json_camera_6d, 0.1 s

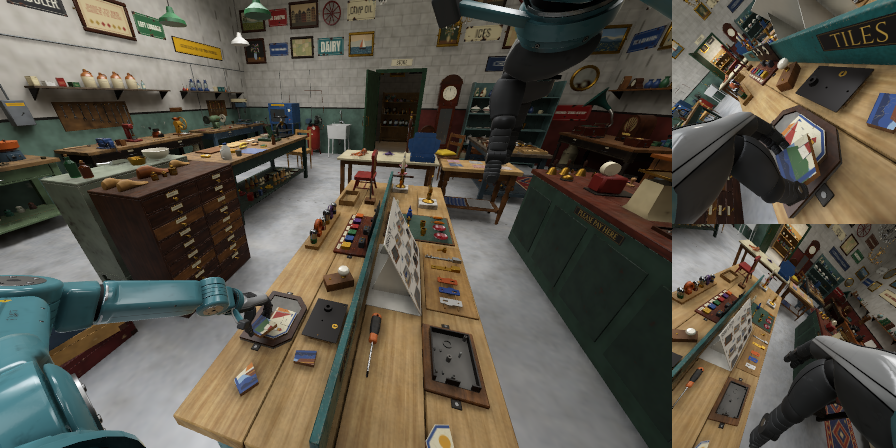R 209 -81 311, 0 88 47, 55 -39 74, 96, tips 15 -12 123, 21 106 124, 4 106 125. L -229 296 712, 0 88 47, -41 43 -81, 53, tips 15 -10 125, 21 -77 126, 4 -79 125. Base. Camera 663, 0 -88 -47
{"right": {"position": [0.209, -0.081, 0.311], "rotation": [-0.838, -0.257, 0.482, 0.546, -0.393, 0.740], "gripper": 0.096, "thumb": [0.015, -0.012, 0.123], "index": [0.021, 0.106, 0.124], "middle": [0.004, 0.106, 0.125]}, "left": {"position": [-0.229, 0.296, 0.712], "rotation": [0.912, 0.194, -0.362, -0.411, 0.428, -0.805], "gripper": 0.053, "thumb": [0.015, -0.010, 0.125], "index": [0.021, -0.077, 0.126], "middle": [0.004, -0.079, 0.125]}, "base": [0.000, 0.000, 0.000]}

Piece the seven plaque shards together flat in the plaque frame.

{"right": {"position": [0.209, -0.081, 0.311], "rotation": [-0.838, -0.256, 0.483, 0.546, -0.393, 0.740], "gripper": 0.096, "thumb": [0.015, -0.012, 0.123], "index": [0.021, 0.106, 0.124], "middle": [0.004, 0.106, 0.125]}, "left": {"position": [-0.246, 0.297, 0.742], "rotation": [0.967, 0.121, -0.224, -0.255, 0.454, -0.854], "gripper": 0.038, "thumb": [0.016, -0.023, 0.124], "index": [0.020, -0.067, 0.124], "middle": [0.004, -0.074, 0.124]}, "base": [0.000, 0.000, 0.000]}
